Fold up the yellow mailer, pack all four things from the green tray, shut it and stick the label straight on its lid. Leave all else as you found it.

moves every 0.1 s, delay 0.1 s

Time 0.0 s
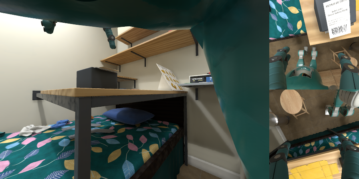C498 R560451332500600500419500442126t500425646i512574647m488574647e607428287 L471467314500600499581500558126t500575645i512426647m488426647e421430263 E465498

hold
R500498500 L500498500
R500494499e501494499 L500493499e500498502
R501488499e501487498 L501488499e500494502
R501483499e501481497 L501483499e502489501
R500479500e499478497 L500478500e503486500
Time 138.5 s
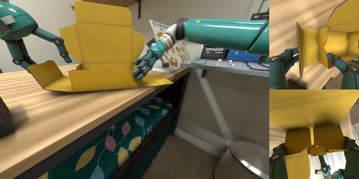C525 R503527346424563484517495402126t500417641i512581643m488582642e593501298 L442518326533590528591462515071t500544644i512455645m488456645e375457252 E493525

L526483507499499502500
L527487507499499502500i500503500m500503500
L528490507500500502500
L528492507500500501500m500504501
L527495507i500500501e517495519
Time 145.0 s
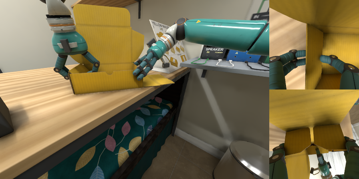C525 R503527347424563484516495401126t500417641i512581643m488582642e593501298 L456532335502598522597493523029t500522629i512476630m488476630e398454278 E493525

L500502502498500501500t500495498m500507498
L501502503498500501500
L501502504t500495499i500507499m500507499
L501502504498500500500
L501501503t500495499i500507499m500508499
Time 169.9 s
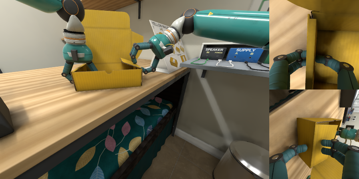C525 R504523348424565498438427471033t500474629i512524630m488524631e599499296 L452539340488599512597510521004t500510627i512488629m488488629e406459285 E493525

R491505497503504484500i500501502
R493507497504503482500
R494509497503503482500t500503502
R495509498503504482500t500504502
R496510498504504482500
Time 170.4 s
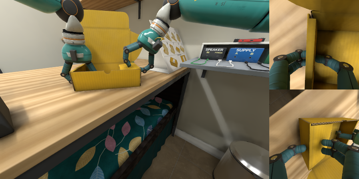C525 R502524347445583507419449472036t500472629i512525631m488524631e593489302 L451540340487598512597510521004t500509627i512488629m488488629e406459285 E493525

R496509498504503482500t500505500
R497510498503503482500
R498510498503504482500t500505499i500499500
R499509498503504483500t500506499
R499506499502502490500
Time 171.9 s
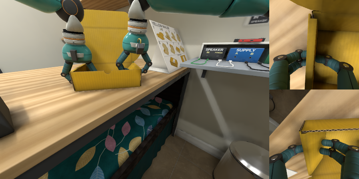C525 R502530346490597523402495479033t500472630i512525631m488520631e578481309 L451540340488598512597510520004t500510627i512488629m488488629e406459285 E493525

R502503497502501499500t500517493i500488495m500490495
R501502497502501499500t500521489i500484492m500486492
R500501497502500499500t500518490i500488494m500488494
R498500497502500499500t500518491i500491497m500490496
R497501497t500517492i500494500m500491498
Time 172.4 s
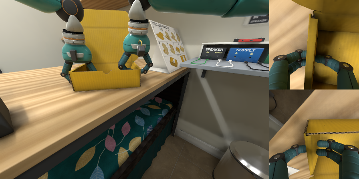C525 R503530345493596527402498480017t500479627i512514626m488511627e579481308 L451540340487598512597510520004t500510627i512488629m488487629e406459285 E493525

R497501498t500518491i500492499m500490497
R498501499500499500500t500519489i500492498m500489495
R498502499
R498503499500499499500t500519488i500491497
R499504499
R499504499500500499500t500519487
R500505500
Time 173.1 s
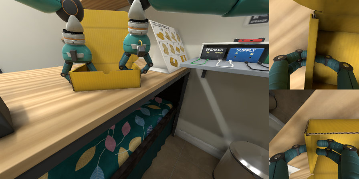C525 R504530345494596528402499481015t500480630i512514628m488511629e579481308 L451540340487598512597510520004t500510627i512488629m488487629e406459285 E493525

R500507500500499498500
R500509500
R501512500500500498500
R501514500500500497500
R502517500500500497500t500518489i500490496m500488494
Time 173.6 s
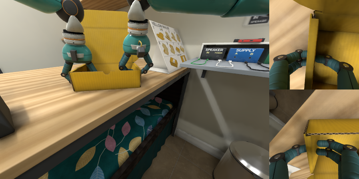C525 R504530345495595529402500481015t500481629i512514627m488511628e579481309 L451540340487598512597510520004t500510628i512488629m488488629e406459285 E493525

R502519500
R503519500498499501500
R504519500497498504500
R504520500497497505500
R504520500497497506500
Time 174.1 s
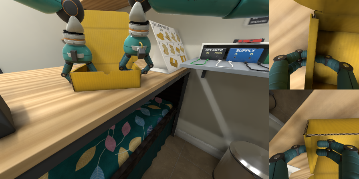C525 R504531345492595530402498481016t500480628i512515626m488512627e580482308 L451540340488598512597510520004t500510628i512488629m488488629e406459285 E493525

R504520500496496508500
R504520500496495509500
R504520499497498504500
R503521499499500497500
R503522499499500493500
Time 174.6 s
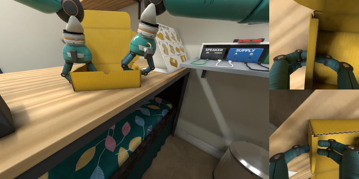C525 R504531345477594527404483477016t500482626i512517627m488514628e588484306 L451540340487598512597510520004t500510628i512488629m488488629e406459285 E493525

R504523500499501492500
R504523500499501492500
R505524500499501492500
hold
hold
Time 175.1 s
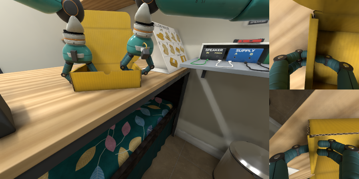C525 R504531346487595529402493479016t500481627i512516626m488513627e583483308 L451540340488598512597510520004t500510628i512488629m488488629e406459285 E493525

hold
R502520499499501493500
R500518499499502490500
R501518499498500495500
R502518499498498502500
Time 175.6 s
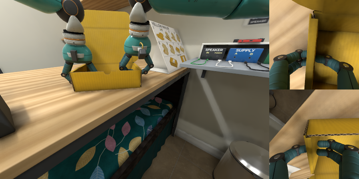C525 R504531345495595530402500482016t500481628i512515625m488512626e579482309 L452540340488598512597510520004t500510628i512488629m488488629e406459285 E493525

R503519499497497506500
R503519499497497507500
R503519499496496508500
R503520499496496509500
R503520499497498504500
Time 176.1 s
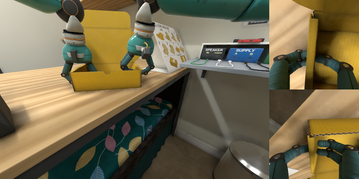C525 R504531345482594528403488478016t500481627i512516627m488513628e585484307 L452540340488598512597510520004t500510628i512488629m488488629e406459285 E493525

R502521499498499497500
R502522499499500493500
R503522499499501492500
R503523499499501492500
R504524500499501493500
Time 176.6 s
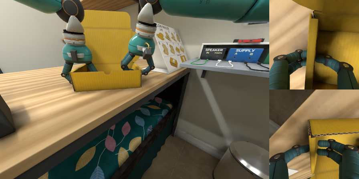C525 R505531345483594528403489478016t500482627i512516627m488513627e585484307 L452540340488598512597510520004t500510628i512488629m488488629e406459285 E493525

R504524500498500495500
hold
hold
R502520499499501493500
R500518498500502490500
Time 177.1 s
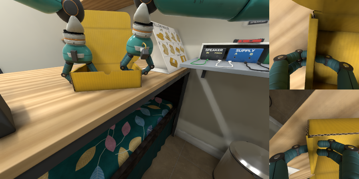C525 R505531346488595529402494479016t500481627i512516626m488513627e583483308 L452540340488598512597510520004t500510628i512488629m488488629e406459285 E493525

R500518499499500495500
R502518499497498502500
R503519499496497506500
R503519499497497506500
R503519499497496508500
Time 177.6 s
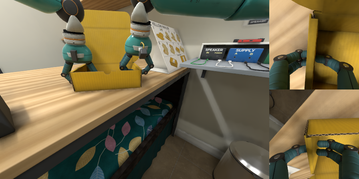C525 R504531345489595529402495480016t500481628i512515626m488512627e582483308 L452540340488598512597510520004t500510628i512488629m488488629e406459285 E493525

R503519499496495509500e519511493
R503520499497497504500
R502521499498500497500
R502522499499501493500
R503522499499501492500
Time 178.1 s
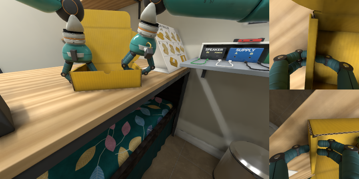C525 R504530346477594527404484477016t500482627i512516627m488513628e587484306 L452539340488598512597510520004t500510628i512488629m488488629e406459285 E493525

R503523499499501493500
R504524499499501493500
hold
hold
R503519499497499497500
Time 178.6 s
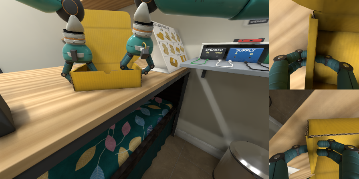C525 R505531346488595530402494480016t500481627i512515626m488513627e583482308 L452539340488598512598510520004t500510628i512488629m488488629e406459285 E493525

R502514499
R501510499
R500506499499499500500
R500504500498499505500
R502504500497499510500
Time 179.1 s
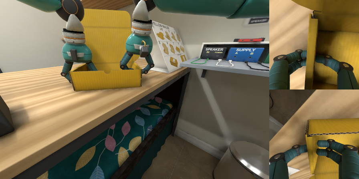C525 R504530345489595528402494480015t500481629i512515627m488512628e582482308 L452539340488599512598510520004t500510628i512488629m488488629e406458285 E493525

R502503500498499513500
R502502500498500513500
R501502500498500508500t500516490i500489494m500486492
hold
hold
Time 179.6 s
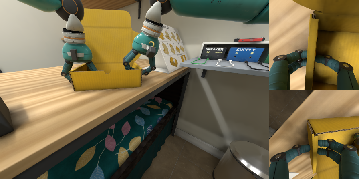C525 R505530345471592525405476479014t500483628i512515629m488513630e591485304 L452539340488599512598510520004t500510628i512488629m488488629e406458285 E493525

hold
hold
R498502499498501496500t500508496i500494497m500492496
R497502499498501491500t500499500i500499500m500499500
R496502498498501490500t500499500i500502500m500502500
R496502498498501490500t500498499i500504500m500504500
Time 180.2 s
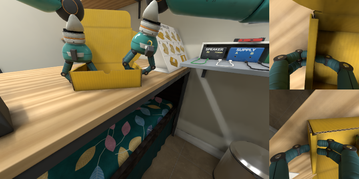C525 R505530345477594524404482480015t500482629i512514629m488512630e588484306 L452539340488598512598510520004t500510628i512488629m488488629e406458285 E493525

R498505499498501492500t500497499i500505500m500505500
R498509499499501494500t500496500i500506501m500507501
R499510500500501495500i500506501m500506501
R500510501501501495500i500505501
R500509501501501495500
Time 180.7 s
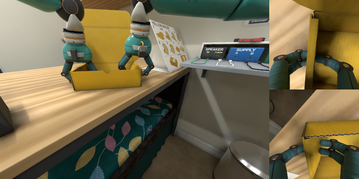C525 R504532344491597523402495482028t500475629i512522630m488519630e580483308 L452539340488599512598510520004t500510628i512488629m488488629e406458285 E493525

R500508500501501496500i500502501m500501500
R500506500t500501501i500501501m500501500
Rt500502501i500499501
Rt500502500i500499500m500499500
Rt500505498i500496498m500497499
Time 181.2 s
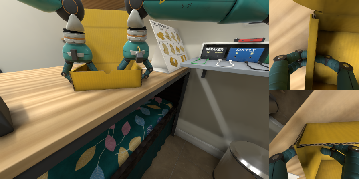C525 R504535344496597524401500484032t500475630i512525631m488522631e577483308 L452539340488599512598510520004t500510628i512488629m488488629e406458285 E493525

Rt500507497i500494497m500494498
Rt500511495i500491496m500491496
R501500501499500503500t500516492i500488495m500488494
R501499501499499506500t500517491i500489496m500488495
R502499500499498507500t500517491i500489496m500487495
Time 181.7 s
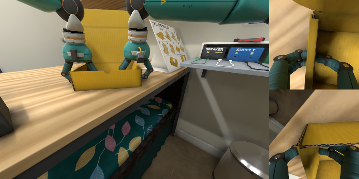C525 R504535344495597524401498484022t500480628i512520628m488518629e579484308 L452539340488599512598510520004t500510628i512488629m488488629e406458285 E493525

R502499500499498507500t500516491i500488496m500487494
R501499500499498506500t500516491i500488496m500486494
R501500500499498504500t500515492i500489496m500486494
R500499500499499503500t500515492i500490496m500487494
R499499500499499503500t500514492i500492497m500489495
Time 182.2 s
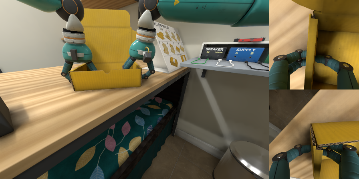C525 R506535345484596522403488481007t500488626i512511627m488511628e585485306 L452539340488599512598510520004t500510627i512488629m488488629e406458285 E493525

Rt500515492i500492497m500488495
Rt500515491i500491496m500487494
Rt500516490i500489495m500486492
Rm500485492
hold
Li500516488m500514492
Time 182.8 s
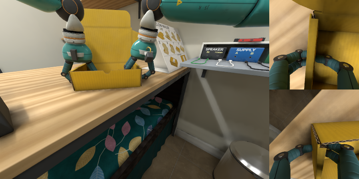C525 R506535345482596521403486480005t500489628i512511629m488510630e586486306 L452539340488599512598510520004t500510628i512488629m488488629e406458285 E493525

R498500500501500500500 Lt500492496i500510493m500509495
R498500500502501499500 L501502500t500499499i500502499m500502499
R498501500502501498500 L501501500t500501500i500499500m500499500
R498501500502501497500 Lt500503500i500498500m500498500
R498502499503501497500 L502494500501500499500t500504500i500497500m500497500
R498503499503501498500 L502477500503502495500t500508501i500494500m500494500
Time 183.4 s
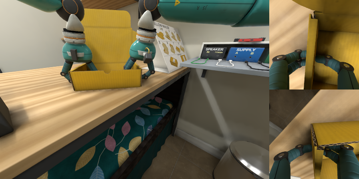C525 R506535345486596524402490482005t500489628i512510629m488510630e585485306 L452539340487599512597510520008t500511627i512486629m488486630e406458285 E493525

R499503499502501498500 L502462501506503492500t500516501i500484500m500485500
R499503499e497497501 L502458501507504491500t500514501i500485500m500486500
L507460502506504490500t500510501i500491501m500492501
Ri500491496m500486491 L517466505506504489500i500498501
L529474509505505487500t500502501i500501501m500501500e500493498
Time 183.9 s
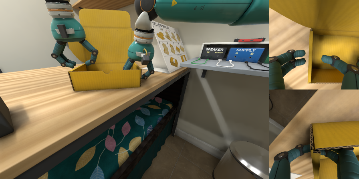C525 R506536345489595528402494483004t500489628i512510629m488510630e584484307 L454521341502598522599494515039t500527629i512471630m488471630e398451278 E493525

R500503500500501500500 L540485512504504487500m500501500e509501507
L546493513503503487500e515508513
L548497514502503487500e517511514
R500503500500500500500 L548496515503504487500e519510514
L547497514503504487500
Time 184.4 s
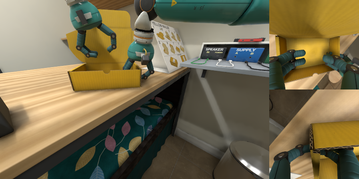C525 R506536345489595528402494483004t500489628i512510629m488510630e583484307 L477512347527592528595470507040t500529630i512472631m488472630e404452282 E493525

L545498513502503488500
L541500512502502491500
L536503511502501495500
L532505510501500497500
L531506509
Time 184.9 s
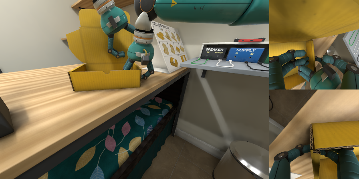C525 R506536345489595528402494483004t500489628i512510629m488510630e583484307 L501512354545584529588453501040t500529630i512472631m488472630e417459290 E493525

Ri500492497m500485490 L530506509
L524506508
L512503504
L503501501
hold
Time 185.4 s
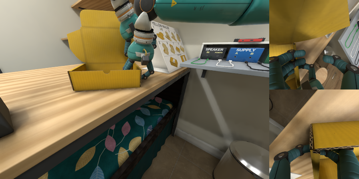C525 R506536345489595528402494483004t500489628i512510629m488510630e583484307 L514515358546584529588452501040t500529630i512472631m488472630e429461294 E493525

hold
L498508501500501500500
L497515500
L496517499
L495514498
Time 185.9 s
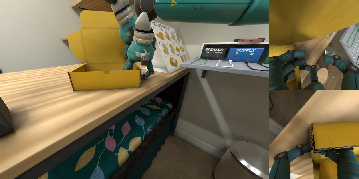C525 R506536345489595528402494483004t500489628i512510629m488510630e583484307 L514518358546584529588452500040t500529630i512472631m488472630e429463294 E493525

L493517497
L493521496m500495503
L494525494m500490505
L495527494m500486508
R500503500t500516489m500484489 L496526495m500483509
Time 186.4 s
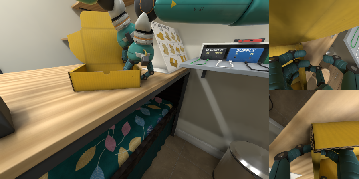C525 R506536345489595528402494483004t500489628i512510629m488510630e583484307 L511521358546583531588452499033t500529630i512474629m488484624e426465293 E493525

L498524495i500495503m500480510
Li500493504m500477511
Li500491504m500474511
Lm500471512
Rm500484487 Li500489505m500468512
Rt500511494i500494498m500489493 Li500488505m500466512
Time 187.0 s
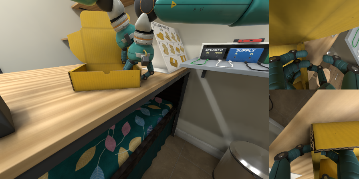C525 R506536345489595528402494483004t500489628i512510630m488510631e583485307 L510522357546584531588453499032t500529630i512477628m488483623e425465293 E493525

Rt500503499i500498500m500497499 Li500488505m500465512
Rt500499500i500501500m500501500 Li500488505m500464511
Rt500497500i500502500m500502500 Lm500464511
Rt500497500i500503500m500502500 Li500489504m500463510
hold
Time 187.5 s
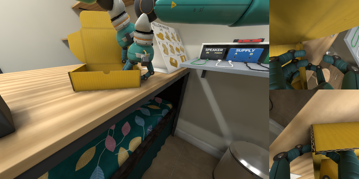C525 R506536345489595528402494483008t500487628i512512630m488512631e583485307 L511521357545584531588453499036t500529630i512473630m488479626e425465294 E493525

Lm500463509
hold
Lm500463508
Ri500499500 Lm500463508
Lm500463508
Lm500463508
hold
Li500493503m500462507
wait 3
Li500494503
R500501503
hold
Li500495503
Ri500500499m500500499
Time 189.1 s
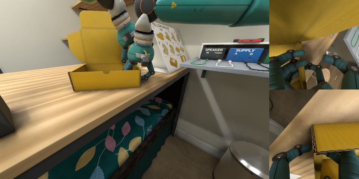C525 R506536345489595528402494483011t500486628i512513630m488513631e583485307 L511520357545584531588453499039t500529630i512471631m488476627e426464294 E493525

L495528498
L497522499i500496503e496507499
L499513500e499504500
L501504501i500497502
L501496503
L500490504i500503498
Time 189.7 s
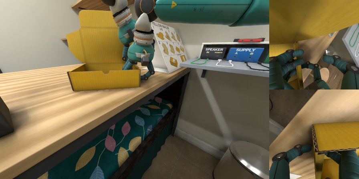C525 R506536345489595528402494483012t500486628i512514630m488515631e583485307 L513518357545584529588453500046t500529630i512467634m488465632e427462294 E493525

L499484504i500504497m500480502
Rm500496499 L488484499i500504498m500491501
L472488492m500512499
Rm500498499 L460493488m500523496
Rm500498499 L457495487m500523496
